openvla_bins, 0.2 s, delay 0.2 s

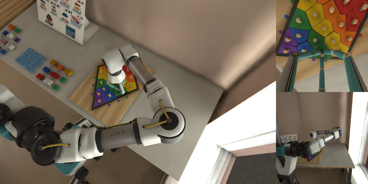R -103 -15 982, 1 40 91, 100 1 -2, 9, tips 0 -11 199, 10 6 199, -10 6 199. Base. Camera 941, -1 -40 -92

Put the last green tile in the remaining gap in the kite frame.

128 128 128 128 128 128 0 128 128 129 128 128 128 128 127 128 128 128 128
